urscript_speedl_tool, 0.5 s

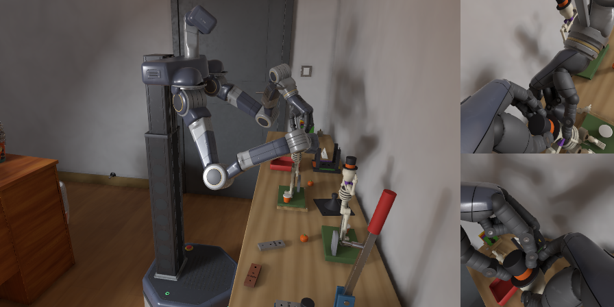R 277 388 1186, -25 41 88, 96 0 27, 29, tips 17 23 124, 23 68 125, 7 66 125, -10 43 55, -22 42 51. L 275 344 1191, -1 100 0, -76 0 65, 19, tips 20 -30 124, 24 -65 125, 5 -63 124, -10 -43 56, -22 -41 51. Base. Camera 648, 0 35 94, 100 -1 0

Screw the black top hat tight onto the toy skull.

speedl(in_tool([0.000, 0.001, 0.000, 0.00, 0.00, 0.00]), a=5) # right
rq_move(218) # right
set_thumb([0.000, 0.000, 0.000]) # right
set_index([0.000, 0.000, 0.000]) # right
set_middle([0.000, 0.000, 0.000]) # right
set_ring([0.000, 0.000, 0.000]) # right
set_little([0.000, 0.000, 0.000]) # right
speedl(in_tool([0.000, 0.001, 0.000, 0.00, 0.00, 0.13]), a=5) # left
rq_move(243) # left
set_thumb([-0.006, -0.003, -0.002]) # left
set_index([-0.001, 0.003, -0.001]) # left
set_middle([0.000, 0.000, 0.000]) # left
set_ring([0.000, 0.000, 0.000]) # left
set_little([0.000, 0.000, 0.000]) # left
set_base([0.000, 0.000, 0.000])
